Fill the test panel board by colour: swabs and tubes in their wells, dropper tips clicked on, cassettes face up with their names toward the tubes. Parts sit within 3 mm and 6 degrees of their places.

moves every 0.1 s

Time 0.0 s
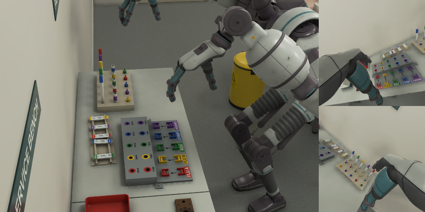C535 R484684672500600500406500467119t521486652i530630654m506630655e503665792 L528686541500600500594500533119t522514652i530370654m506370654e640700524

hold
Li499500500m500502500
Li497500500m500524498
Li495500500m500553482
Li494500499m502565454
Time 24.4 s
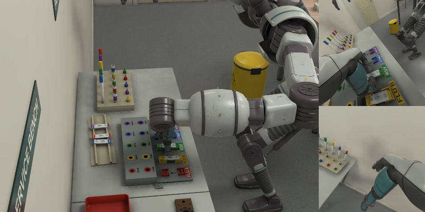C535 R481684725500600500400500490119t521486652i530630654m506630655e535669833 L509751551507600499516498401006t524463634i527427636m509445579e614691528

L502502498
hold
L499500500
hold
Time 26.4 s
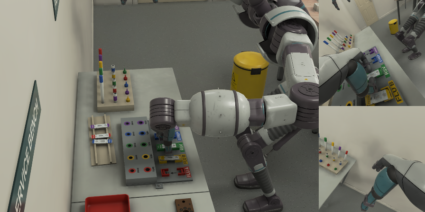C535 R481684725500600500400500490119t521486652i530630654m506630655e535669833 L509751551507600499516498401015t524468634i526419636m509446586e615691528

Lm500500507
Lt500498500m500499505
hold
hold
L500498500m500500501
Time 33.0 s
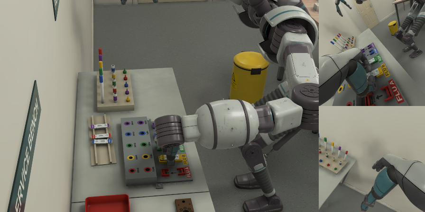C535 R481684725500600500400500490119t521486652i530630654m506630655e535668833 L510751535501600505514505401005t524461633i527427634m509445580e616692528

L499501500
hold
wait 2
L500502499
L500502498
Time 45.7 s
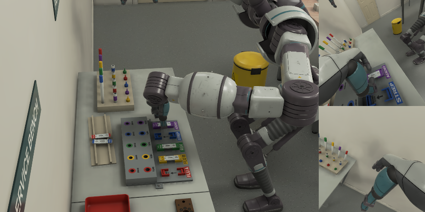C535 R481684725500600500400500490119t521486652i530630654m506630655e535669833 L505748583508600496519495402015t524467633i526417635m509446593e608690529

L493480497500493500500
L485477493499487501500
L477479490499482501500e499493500
L474486489500480502500e498494500
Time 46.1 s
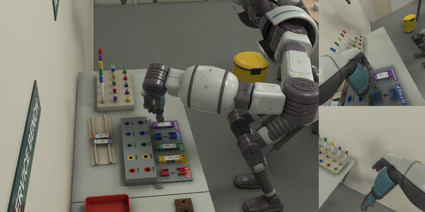C535 R481683725500600500400500490119t521486652i530630654m506630655e535668833 L498740580508600497538494408015t524467633i526417635m509446593e608688529

L475493489500480502500e498496500
L476497488499480502500e499499500
L477498489499480502500e499499500
L477500489499480502500e499499500
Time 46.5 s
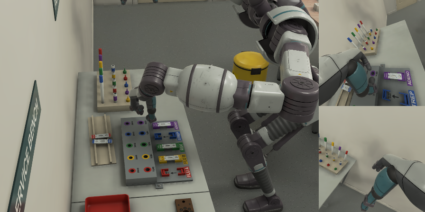C535 R481684725500600500400500490119t521486652i530630654m506630655e535669833 L488738576507600499563495422015t524467633i526417635m509446593e607687529

L478500490499480502500e499498501
L479501490499479502500e498498501
L479501491499479502500e498497501
L479501491499480502500
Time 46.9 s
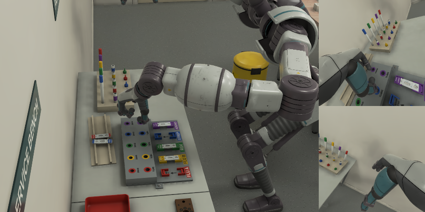C535 R481684725500600500400500490119t521486652i530630654m506630655e535669833 L480738572506600500581495441015t524467633i526417635m509446593e606686530

L479500491499480502500
L478500490499480502500
L478501490499480502500
L477502490499480502500
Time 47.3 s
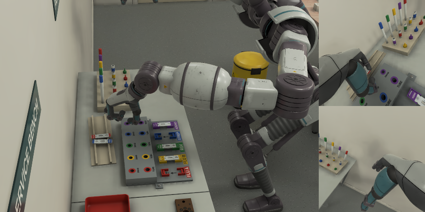C535 R481684725500600500400500490119t521486652i530630654m506630655e535669833 L470738568504600501595496469015t524467633i526417635m509446593e602685531

L477502489499480502500
L475502489499480502500e487494504
L474504488498480502500e484493505
L471505488498480502500e478492507
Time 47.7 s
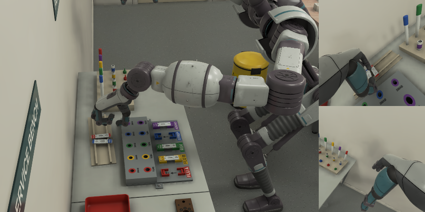C535 R481684725500600500400500490119t521486652i530630654m506630655e535668833 L461739564502600501600498494015t524467633i526417635m509446593e596683532

L472507488498482502500
L474507489499486502500
L482507492499490501500
L491504496
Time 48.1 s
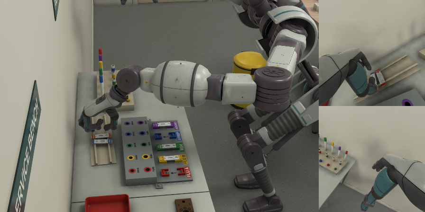C535 R481684725500600500400500490119t521486652i530630654m506630655e535669833 L450742560500600501599499516015t524467633i526417635m509446593e588681535

L498501499
hold
hold
hold
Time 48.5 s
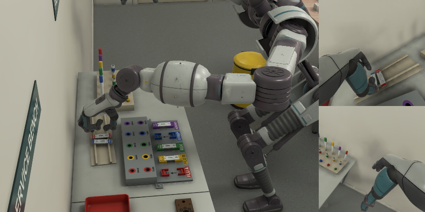C535 R481684725500600500400500490119t521486652i530630654m506630655e535669833 L450742560500600500599500516015t524467633i526417635m509446593e587681536

L500508501
L501516501500501500500
L501519500
L501517500
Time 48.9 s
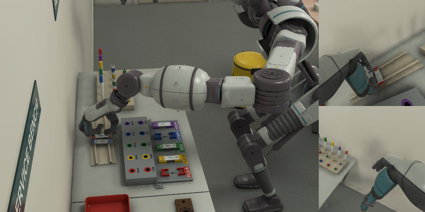C535 R481684725500600500400500490119t521486652i530630654m506630655e535669833 L450748560500600500599500515015t524467633i526417635m509446593e587683535

L500513500
L500510501
L500507503
L499505505
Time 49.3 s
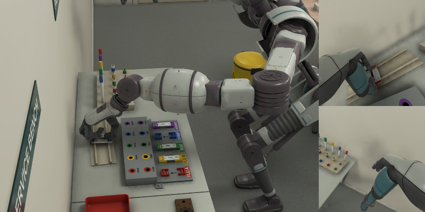C535 R481684725500600500400500490119t521486652i530630654m506630655e535669833 L450751561500600500599500515015t524466633i526417635m509446593e587685535

L499503505e497497501
L499503506
L499503506
L499502506
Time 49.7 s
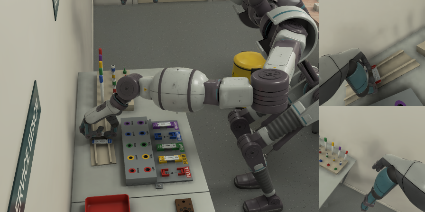C535 R481684725500600500400500490119t521486652i530630654m506630655e535669833 L450752563500600500599500515014t524466632i526417635m509446593e586684536

L499498503t501501501
L500492500
L500482498
L500475499
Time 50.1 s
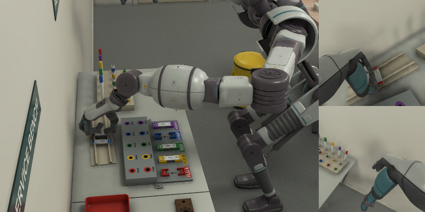C535 R481684725500600500400500490119t521486652i530630654m506630655e535669833 L450747564500600500599500515015t524467633i526417635m509446593e586683536

L500481500
L500492500
hold
hold
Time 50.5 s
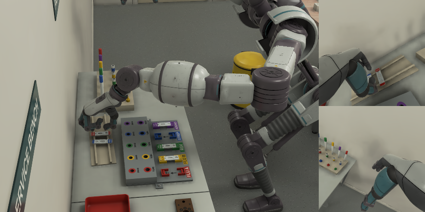C535 R481684725500600500400500490119t521486652i530630654m506630655e535669833 L450743563500600500599500515015t524467633i526417635m509446593e586682536

hold
L500500501500504500500
L500500502500509500500e502499500
L500500502500514500500
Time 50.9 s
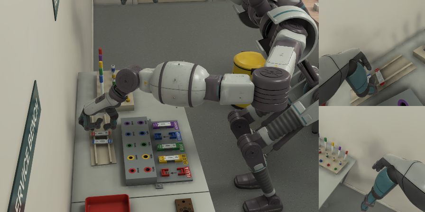C535 R481684725500600500400500490119t521486652i530630654m506630655e535668833 L450743564500600500600500507015t524467633i526417635m509446593e586682536

L499499503500517500500
L499500503500518500500
L499500503500519500500
L500500503501519500500
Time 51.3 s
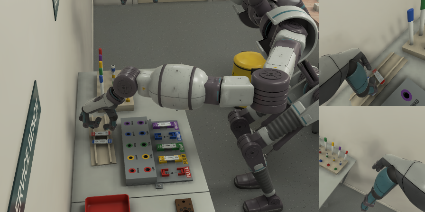C535 R481684725500600500400500490119t521486652i530630654m506630655e535668833 L449743565500600499598500480015t524467633i526417635m509446593e586683536

L500500502501519500500e493501502
L499500502500520500500
L499500502500520500500
L500501502500519499500
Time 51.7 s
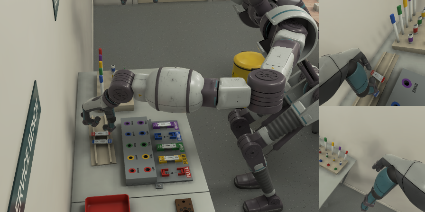C535 R481684725500600500400500490119t521486652i530630654m506630655e535668833 L449743566500600500589500454015t524467633i526417635m509446593e583685537

L499499502500519499500
L499500502500520500500
L499500502501520500500
L500500503501519500500
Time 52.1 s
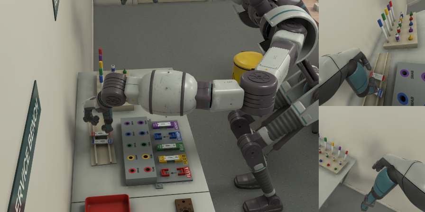C535 R481684725500600500400500490119t521486652i530630654m506630655e535668833 L449743567499600500572501431015t524467633i526417635m509446593e578688539

L500500503500519499500e483502508
L499500502500519499500
L499499502500519499500
L499498503500519500500
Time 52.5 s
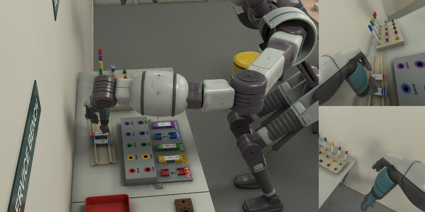C535 R481684725500600500400500490119t521486652i530630654m506630655e535669833 L449743568500600500551500414015t524467633i526417635m509446593e571689543

L500501503499520500500e479500513
L499500503500519500500
L499499503500518499500
L499502503500515499500
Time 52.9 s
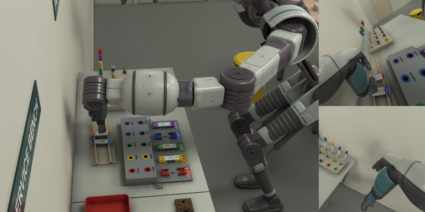C535 R481684725500600500400500490119t521486652i530630654m506630655e535668833 L449743569499600501526501403015t524467633i526417635m509446593e563690548

L498500503499511499500
L500500501499506499500
hold
hold
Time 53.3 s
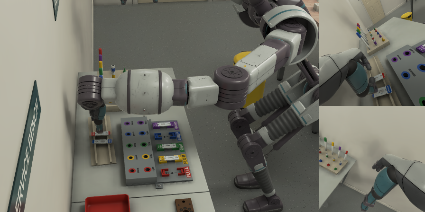C535 R481684725500600500400500490119t521486652i530630654m506630655e535668833 L448743570500600500519500402015t524467633i526417635m509446593e559690551

hold
L499509499
L499518499
L499523499500499500500e501507499
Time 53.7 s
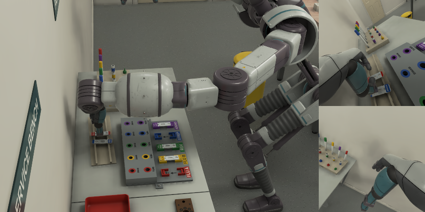C535 R481684725500600500400500490119t521486652i530630654m506630655e535668834 L448747570500600500519500402015t524467633i526417635m509446593e558692551

L499520499e501505499
L501514499e500504499
L500506500
L501503500
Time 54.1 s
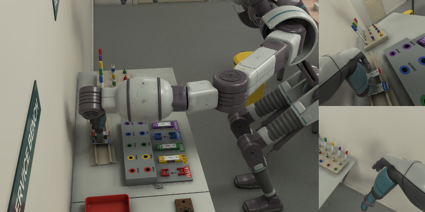C535 R481683725500600500400500490119t521486652i530630654m506630655e535668833 L448752569500600500520500402015t524466633i526417635m509446593e559693551

hold
hold
hold
Lt500497500i501503500
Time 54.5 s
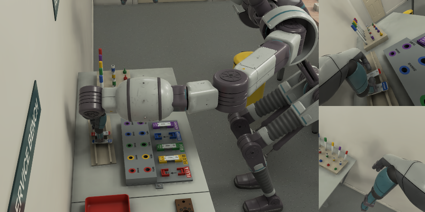C535 R481684725500600500400500490119t521486652i530630654m506630655e535668833 L448752569500600499520499402014t524466633i526417635m509446593e559693551

Lt500495500i501504500
Li501505500
Li500504500
Li500504500
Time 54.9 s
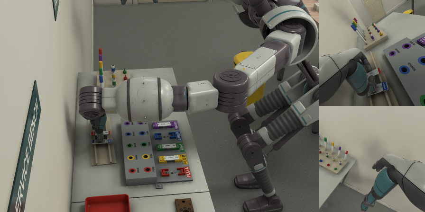C535 R481684725500600500400500490119t521486652i530630654m506630655e535668833 L448752569500600500520500402007t524461633i527423635m509446593e559693551

Lt500499500i500504500
Lt500498500i501504500
Lt500500499i500501499m500500499
Lt500498499i500502499m500500496
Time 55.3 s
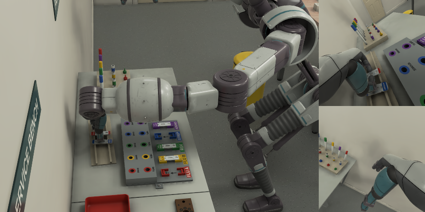C535 R481684725500600500400500490119t521486652i530630654m506630655e535668833 L448752569500600500520500402006t524461633i527425635m509446592e559693551

Li500502498
Lt500496499i500504499m500500496
Lm500500496
Li501504499m500500496
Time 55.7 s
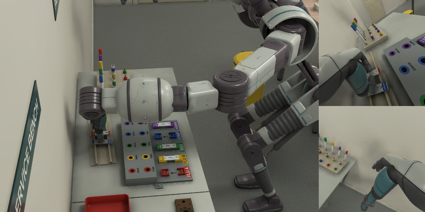C535 R481684725500600500400500490119t521486652i530630654m506630655e535668833 L448752569500600500520500402005t524461633i527425635m509446586e559693551

Lm500500496
Lm500500496
L499498500
L500493500m500500496
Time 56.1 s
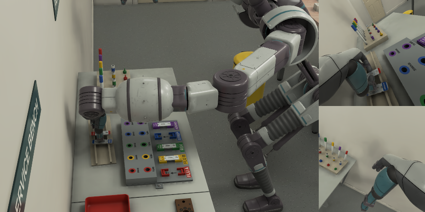C535 R481684725500600500400500490119t521486652i530630654m506630655e535668833 L448752569500600500520500402004t524461633i527426635m509446582e559693551

L503481498
L508467494t501495499i500504499m500499498
L517461486e515483490
L530468477e526485483
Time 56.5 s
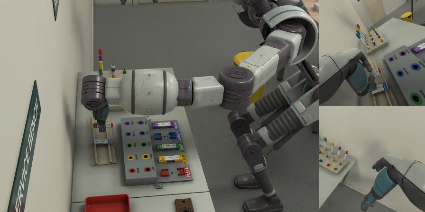C535 R481684725500600500400500490119t521486652i530630654m506630655e535668833 L453739565500600499520500402004t524460634i527427635m509445579e562689548

L540481470
L544493466
L544498465501501499500
L545500466501501499500
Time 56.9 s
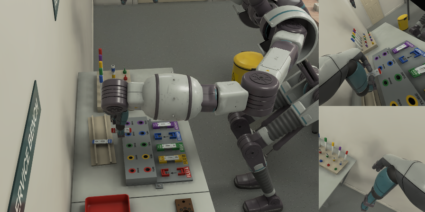C535 R481684725500600500400500490119t521486652i530630654m506630655e535668833 L471736551500600500519500402004t524460634i527427635m509445579e578688539

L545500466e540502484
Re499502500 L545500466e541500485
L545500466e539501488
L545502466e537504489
